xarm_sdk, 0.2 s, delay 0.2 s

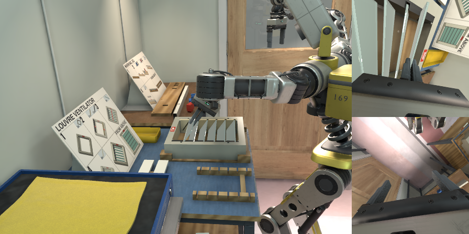R 380 -269 347, 0 0 -100, 0 100 0, 110. L 425 312 104, 46 35 -82, 66 48 58, 3. Base. Camera -425 1225 609, 67 -65 -36, -71 -70 -6
right.set_servo_cartesian([380.3, -268.9, 346.7, 180.0, 0.0, -180.0])
right.set_gripper_position(850)
left.set_servo_cartesian([424.9, 312.3, 104.1, 144.6, -0.3, 126.7])
left.set_gripper_position(25)
base.move(0.0, 0.0, 0.0)

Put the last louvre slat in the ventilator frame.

right.set_servo_cartesian([380.7, -269.4, 346.3, 180.0, 0.0, -180.0])
left.set_servo_cartesian([440.2, 323.2, 77.7, 144.9, -0.1, 126.6])
left.set_gripper_position(2)
base.move(0.1, 0.0, 0.0)
